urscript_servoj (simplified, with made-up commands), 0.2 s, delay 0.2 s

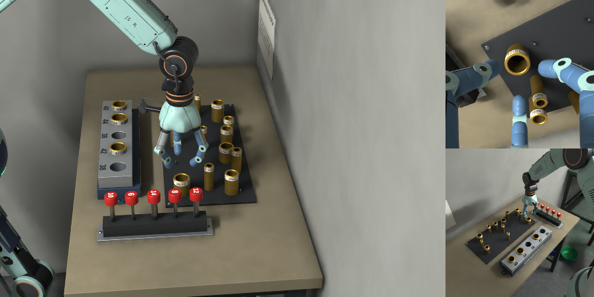R joints -6 36 91 0 46 -51, 532 56 95, -1 1 -100, 54 84 0, 47, tips 0 -32 147, 27 16 146, -27 16 147. Torso joints 292. Base. Camera 1002 -1280 1028, -22 81 -54, 96 27 1
servoj([-0.0998, 0.6346, 1.5898, -0.0066, 0.8105, -0.8964])
rq_move(171)
set_thumb([0.000, -0.032, 0.147])
set_index([0.027, 0.016, 0.146])
set_middle([-0.027, 0.016, 0.147])
set_torso([0.292])
set_base([0.000, 0.000, 0.0000])

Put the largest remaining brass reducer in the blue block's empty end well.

servoj([-0.0957, 0.6491, 1.5840, -0.0177, 0.7936, -0.8868])
set_index([0.028, 0.016, 0.147])
